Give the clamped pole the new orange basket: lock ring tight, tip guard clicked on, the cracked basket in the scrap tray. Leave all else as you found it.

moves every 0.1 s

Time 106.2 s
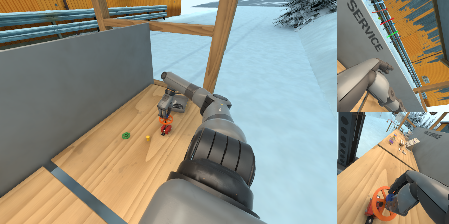C541 R496639404500600501436500423019t517524624i525559625m506560624r486543556e544577346 L355519216517490598594470480096t517513622i529394623m506393625r482393621e424584133 E438541

Rt503524493
Rt503523493i499490496e499504499
Re495515497
Re493521494
Re489523494
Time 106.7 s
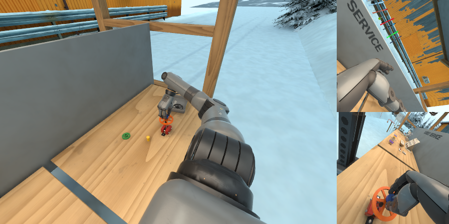C541 R496639404500600501436500423019t517525624i525560624m506561625r486543556e542582344 L355519216517490598594470480096t517513622i529394623m506393625r482393621e424584133 E438541

Re486522494
Re484521494
R501501499e486517496
Re492509498
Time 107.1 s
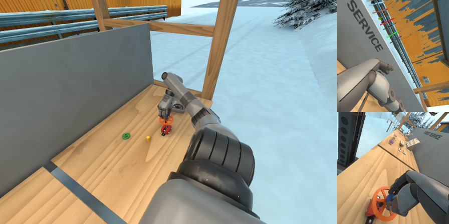C541 R496639404500600501436500423019t517525623i525560624m506561625r486543556e536591342 L355519216517490598594470480096t517513622i529394623m506393625r482393621e424584133 E438541

Rt503524493i499489496m500487494
Rt503527491i499487495m500486493
Rt504530490i499486495m500485493
Rt504531489i499485494m500484492
R500501500500512500500t503528491i499487495m500485493e511504495
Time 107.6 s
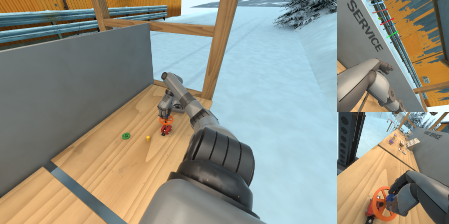C541 R496639404500600501434501425018t517525623i525559624m506561624r486543556e536592342 L355519216517490598593470480096t517513622i529394623m506393625r482393621e424584133 E438541

R499501500500534500500t503526492i499488496m500486494
R499501500500550500500t503524493i499489496m500487494
R499501501500555500500t503523493m500488494
R499501501500556500500t504522494i499490497
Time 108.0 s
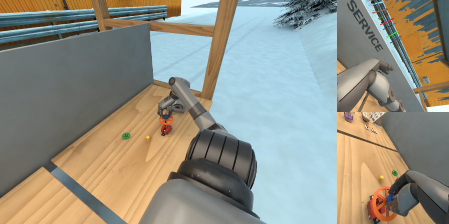C541 R495639404501600501403501476019t516525623i525559624m506561625r486543556e546601331 L355519216518490598594470480096t517513622i529394623m506393625r482393621e424584133 E438541

R499501502500557501500m500488495
R499502502500556501500t504521494
R500502502501556500500e496527463
R500502503501556500500t503520495
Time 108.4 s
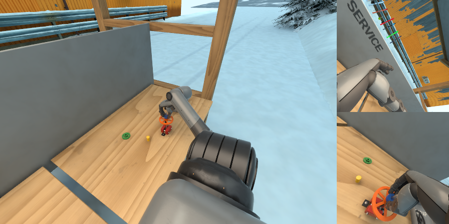C541 R495639405501600500424500564019t517525623i525560625m506561625r486543556e549613315 L355519216517490598594470480096t517513622i529394623m506393625r482393621e424584133 E438541

R500502503500556500500t502520495
R500502503500556500500i499490496
R501502503501556500500
R501502502501556499500
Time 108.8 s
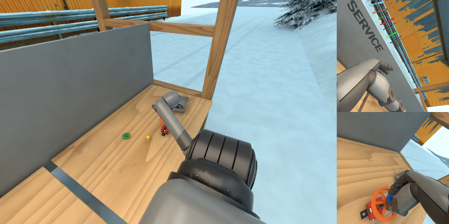C541 R495639406499600500496500600019t517524624i525559624m506560624r486543556e537621306 L355519216517490598594470480096t517513622i529394623m506393625r482393621e424584133 E438541

R502502502500556499500
R502503502500556499500
R502503501500556499500
R502502501500556499500
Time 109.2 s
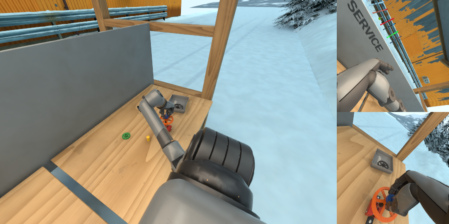C541 R496639407499600500572500570019t517524624i525559624m506560624r486543556e516621310 L355519216517490598594470481096t517513622i529394623m506393625r482393621e424584133 E438541

R502502501500556499500
R503502500501556499500e448474523
R503502500500556499500i500493498m500491496e441464523
R502502499500556499500e444453527
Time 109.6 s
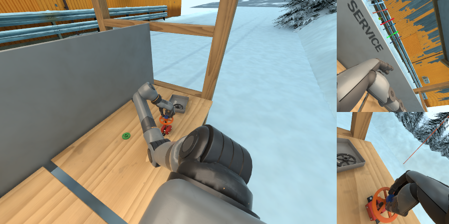C541 R498639406500600501600500493019t516523624i525558624m506560624r486543556e493610320 L355519216517490598593470481096t517513622i529394623m506393625r482393621e424584133 E438541

R501502498500555499500e458446532
R499502498499542499500e477455528
R499502499499520500500
hold
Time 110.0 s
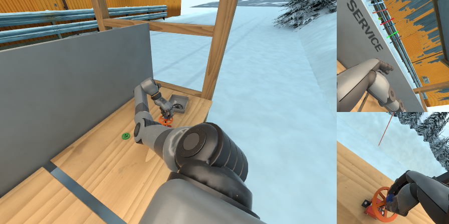C541 R497639405500600500585500447019t516524624i525558624m506560624r486543556e481593330 L355519216517490598594470480096t517513622i529394623m506393625r482393621e424584132 E438541

hold
hold
R499503501t501511498i500496499m500495498
R499503501500499500500t499500500i500499500m500499500e496497499
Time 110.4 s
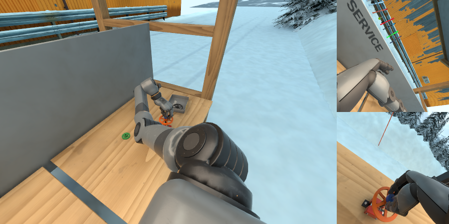C541 R497639406500600500585500447020t516523624i525559625m506561625r486543556e481593331 L355519216517490598594470480096t517513622i529394623m506393625r482393621e424584133 E438541

R498502501t500499500i500501500m500501500e495496499
R497503501500495501500t500498500i500502500m500502500e495499496
R496503502500477501500t500498500i500502500m500502500e490511481
R497502503501458501500t500497500i500502500m500502500e489527465
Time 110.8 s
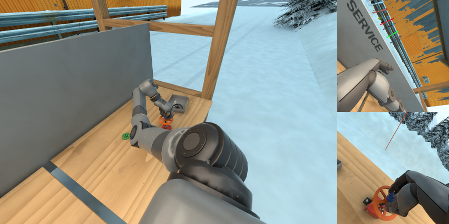C541 R496640405499600499595500468026t516521624i525563625m506563625r486543556e478594327 L355519216517490598594471480096t517513622i529394623m506393625r482393621e424584132 E438541

R498500501501448500500i501508499m500508499r500499504
R498499501501445500500t500501500i501508499m500509499r500497506
R498500501501444500500t500503499i501507499r500498507e513534457
R499501501501444500500i500502500m500502500r500499506
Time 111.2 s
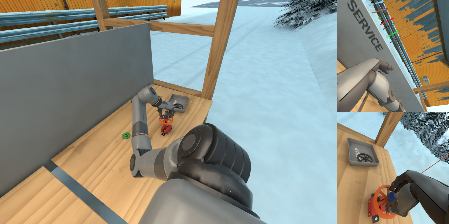C541 R496640406500600500588500547034t516521624i526572624m506572624r487540563e479609309 L355519216518490598593470480096t517513622i529394623m506393625r482393621e424584133 E438541

R500500500501444501500t500503500m500499501r500500505e528529469
R500499500500444501500e538528478
R499500499500444501500i500499500m500498500
R499500499501444501500m500499500
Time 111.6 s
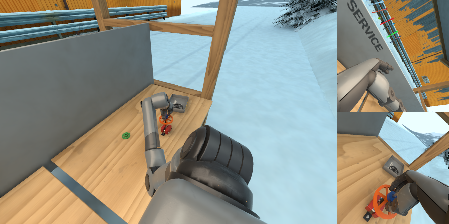C541 R495640405500600500524500597031t516523624i526571624m506570625r487540566e492620298 L355519216518490598594470480096t517513622i529394623m506393625r482393621e424584133 E438541

R500499499501444501500e536512503
R500499500500444501500
R500499500500444501500
R501499500500444502500
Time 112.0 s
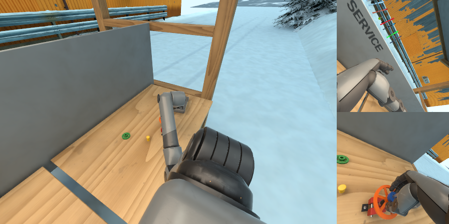C541 R495640404501600501444500583030t516524624i526570624m506570625r487540566e508623302 L355519216518490598593470480096t517513622i529394623m506393625r482393621e424584133 E438541

R501499500499444502500
R501499500499444501500e530484538
R502499500500444501500
R501498500500444502500e528473543
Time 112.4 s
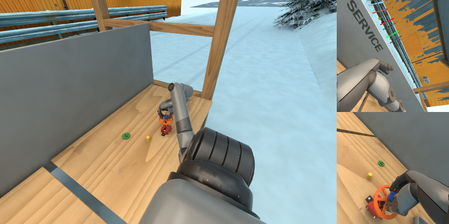C541 R496640404501600501401500514030t516524624i526570624m506570625r487540566e522617317 L355519216517490598594470480096t517513622i529394623m506393625r482393621e424584133 E438541

R501497501499444501500e537464545
R502497501499444500500e539453546
R503498501499445500500e527445545
R503499501499450501500e509446539
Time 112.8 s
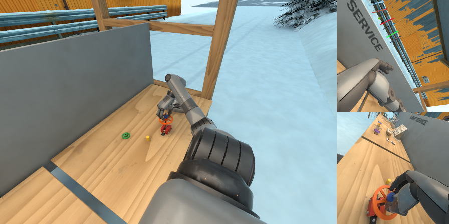C541 R496640404500600501423501436031t516523624i526570624m506570625r487540566e535599336 L355518216517490598594471480096t517513622i529394623m506393625r482393621e423584133 E438541

R503498501499470501500
hold
R501499500500499500500
hold
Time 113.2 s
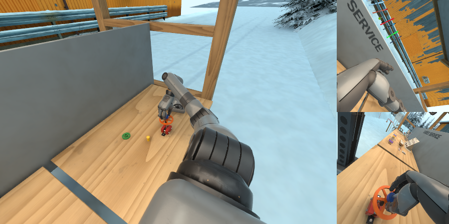C541 R497640404500600500435500424031t516523624i526570624m506570625r487540566e535591342 L355519216517490598593470480096t517513622i529394623m506393625r482393621e424584133 E438541

hold
Rt500504500i500499501m500497500e505496501
R500500500500501500500t500506500i499493501m500491500
Rt500506500i499489500m500492500
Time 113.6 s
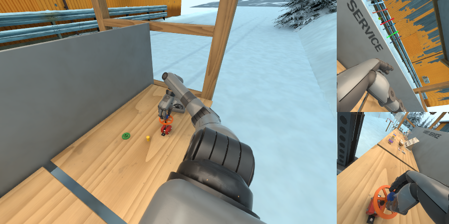C541 R497640404500600500435500424023t516527624i525567625m506567625r487540566e537590342 L355519216517490598593470480096t517513622i529394623m506393625r482393621e424584133 E438541

R500500499500504500500t500506500i499493500m500500499
R500501500500522500500t501505499i500498499m500497498
R500501500500542500500t502512496i500496498m500493497r500500498
R499501499500553500500t502517494i499493497m500490497r500500497
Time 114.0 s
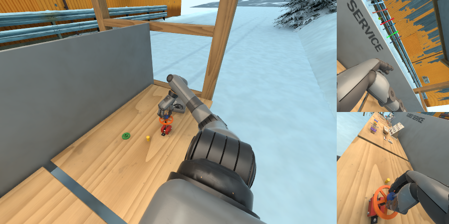C541 R496640404501600500410501457020t516528624i525564625m506566625r487540565e543595337 L355519216518490598593470480096t517513622i529394623m506393625r482393621e424584133 E438541

R499500500500556500500t502518495i499492498m500490497
R500500500500556501500t502519494i499491497m500489496r500500497
R499500501500556501500t503520494r500500497
R499501501500556500500
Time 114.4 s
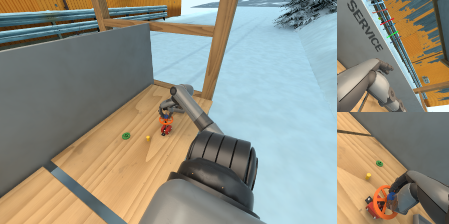C541 R496640404500600500408500539019t517529623i525563624m506566625r487540562e553607320 L355519216517490598593470480096t517513622i529394623m506393625r482393621e424584133 E438541

R499501502501556500500r500500497
R499501502501556500500e481525471
R500501502500556500500
R500501503500556500500r500501498
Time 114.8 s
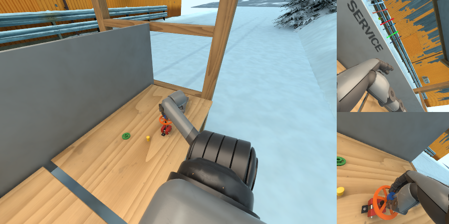C541 R495640405499600500467500594019t517529624i525563624m506565624r487541559e546618307 L355519216517490598594470480096t517513622i529394623m506393625r482393621e424584133 E438541

R500501503500556499500
R501501503500556499500
R501501503500556499500t501520494r500501498
R501501503499556499500
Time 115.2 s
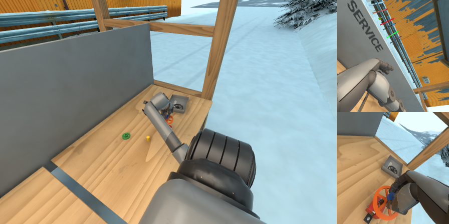C541 R495640406499600501547500588019t517528624i525563624m506565624r487542557e526622307 L355519216517490598594470480096t517513622i529394623m506393625r482393621e424584133 E438541

R502501502499556499500
R502501502499556499500e454484526
R503501502499556499500e451478527
R503501501499556499500e440470524
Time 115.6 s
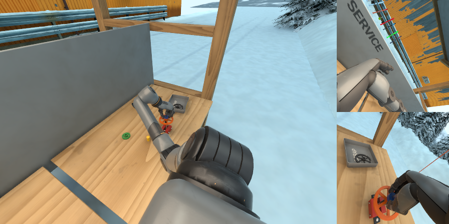C541 R496640406499600501597501524019t515528624i525562624m506565624r486542556e505616317 L355519216517490598594470481096t517513622i529394623m506393625r482393621e424584133 E438541

R503501500499556499500e438459525
R502501500499555499500e449449530
R501501499499550499500i500494498r500501500e465446532
R500501498499531500500
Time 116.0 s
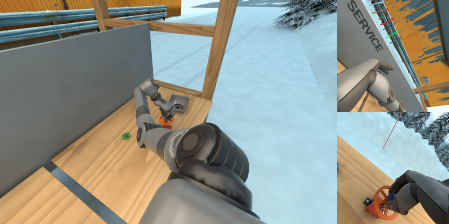C541 R497640406500600500587500450019t515528624i525562624m506565625r486543556e483596329 L355519216517490598594470481096t517513622i529394623m506393625r482393621e424584133 E438541

R499501499
R500501499
hold
Rt503516496i500495499m500492498
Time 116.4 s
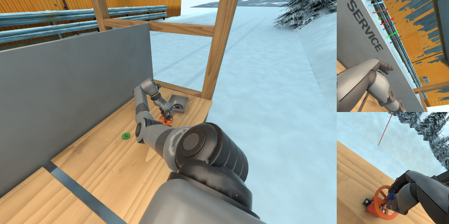C541 R496640406500600500585500447019t516528624i525562624m506565625r486543556e482593331 L355519216517490598594470480096t517513622i529394623m506393625r482393621e424584133 E438541

R500501499500499500500t501505499i500498500m500497500e496499498
R500501499500495500500t500499500i500501500m500501500e494502495
R500502500500477500500t499499500
R500502500500457500500t499498500i500501500m500502500
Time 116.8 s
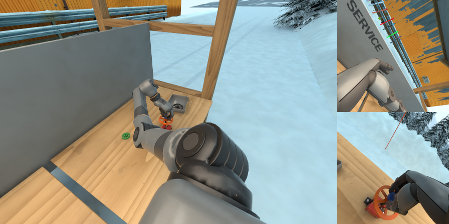C541 R496640406500600500594500467023t516526624i525564624m506566625r486543556e481595327 L355518216517490598594470480096t517513622i529394623m506393625r482393621e424584132 E438541

R499501500500447500500t499498500i500502500m500503500
R498500499500444500500t499496500i500504500m500504500
R499500499500443501500i500504499
R499500499500443501500i500503500r500499502
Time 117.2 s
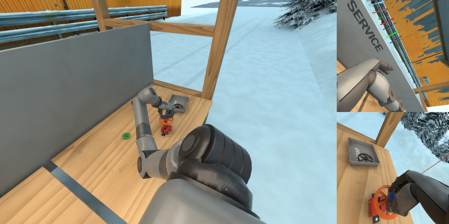C541 R496640406499600499588501548030t515522624i525568624m506570625r486543556e485612310 L355519216518490598593470480096t517513622i529394623m506393625r482393621e424584133 E438541

R499500499501444500500t501500499r500498506
R499500499501445500500t501501500i500501501r500497506
R500500499500445501500t501501500r500498507
R500499499500444501500i500501500r500499505
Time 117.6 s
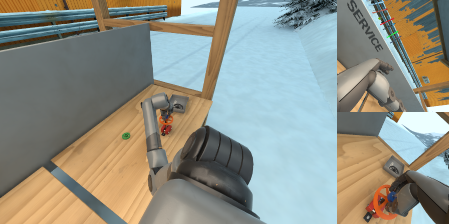C541 R495640405500600499534500594031t516523624i526570625m506571625r487540563e495620298 L355519216518490598593470480096t517513622i529394623m506393625r482393621e424584133 E438541

R500499499501444501500
R500500499500444501500
R501499499500444501500r500500501
R501499499500444501500
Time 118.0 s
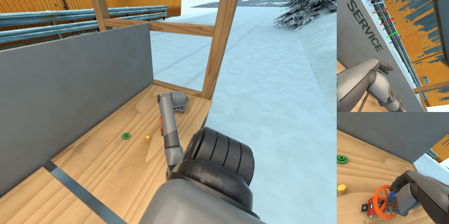C541 R495640405501600501444500583031t516523624i526570625m506571625r487540566e510623302 L355519216518490598594470480096t517513622i529394623m506393625r482393621e424584133 E438541

R501499499499444501500
R501499499499444501500
R502499499499444501500
R501499499499444501500
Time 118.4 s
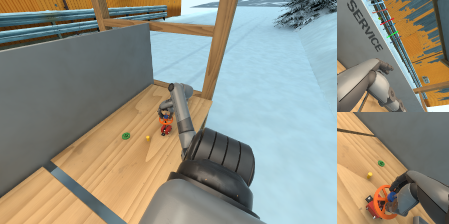C541 R496640404501600501401501514031t516523624i526570625m506571625r487540567e525617317 L355518216517490598594470480096t517513622i529394623m506393625r482393621e424584133 E438541

R501498500499444501500e529463545
R501497501499444501500e534452546
R503498500499444501500e525445546
R504499500499449500500e507446540
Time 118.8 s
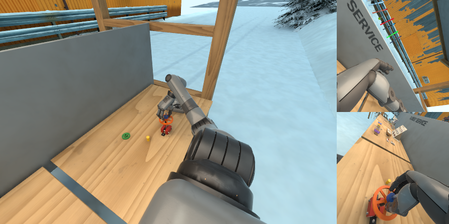C541 R496640404500600501423500436031t516523624i526570625m506571625r487540567e536599336 L355519216517490598594471480096t517513622i529394623m506393625r482393621e423584133 E438541

R504498501499469500500e499465524
hold
hold
hold
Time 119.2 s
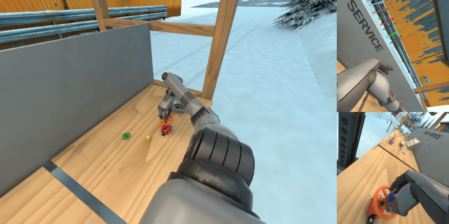C541 R497640404500600500436500423031t516523624i526570625m506571625r487540567e536590343 L355519216517490598593470480096t517513622i529394623m506393625r482393621e424584133 E438541

Rt500504500i500497500m500497500
R500501501500501500500t500509500i499492500m500491500e504496500
Rt500503499i500499500m500499499e504496500
R500500500500504500500t501508498i500497499m500496498r500500499
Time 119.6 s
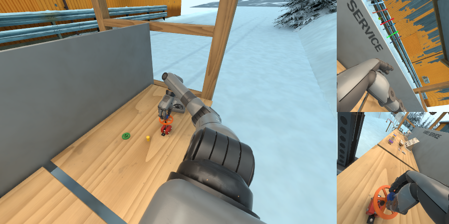C541 R497640404500600500435500424024t516527624i525566625m506568625r487540567e537589343 L355519216517490598594470480096t517513622i529394623m506393625r482393621e424584133 E438541

R500500499500523500500t502514496i500495498m500493497r500500497e522509488
R499500499500542500500t502516495i499493498m500492497
R499500499500552500500t501513497i500495499m500495499r500500497
R499500499500555500500t502515496i500494499m500495498r500500497
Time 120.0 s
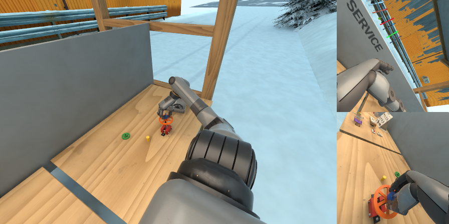C541 R496640404501600500403500477020t516529623i525566624m506566624r487540563e548596334 L355519216518490598594471480096t517513622i529394623m506393625r482393621e423584133 E438541

R499500499501556500500t502516495i499493498m500493498r500500497
R499500500501556500500t502517495r500500497
R499500501501556500500t503518494i499491497m500491497r500500497e506527461
R499500502501556500500
